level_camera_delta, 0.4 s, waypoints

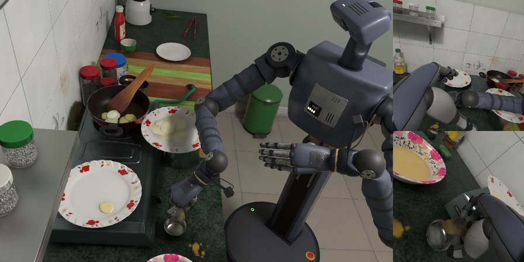R 55 1009 701, -14 99 -3, -81 -13 -57, 21, tips 17 22 107, 17 70 108, 6 44 67, -10 41 60, -22 40 54. L 307 674 702, -42 60 68, 91 27 32, 96, tips 15 12 123, 21 -106 124, 4 -106 125, -13 -107 122, -28 -104 102. Camera 1110, 8 67 74, 99 -11 0

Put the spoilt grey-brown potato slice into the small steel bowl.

R498529498519494502497t499501499i500497499m500500500r500501500l501500500 L500500500
